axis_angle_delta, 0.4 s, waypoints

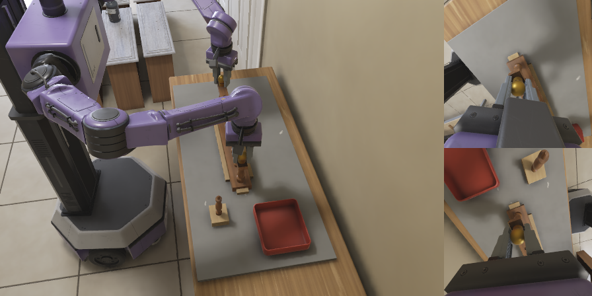R 568 -314 143, 0 1 -100, -100 4 0, 28. L 522 32 143, 0 0 -100, 87 -49 0, 28. Base. Camera 487 -1022 988, 2 66 -75, 100 -3 0

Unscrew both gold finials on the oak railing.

right position: 0.0 0.0 0.0; rotation: 0.00 -0.01 1.00 62.5; gripper: 0.0
left position: 0.0 0.0 0.0; rotation: 0.00 0.00 1.00 62.7; gripper: 0.0
base: 0.0 0.0 0.0
